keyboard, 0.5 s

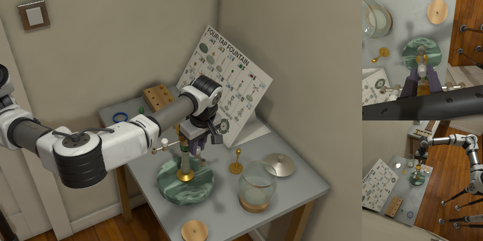R 42 830 792, -7 99 9, -78 0 -62, 20. Base. Camera 1063, 0 67 74, 100 0 0

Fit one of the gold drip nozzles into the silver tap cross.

> r18 z13
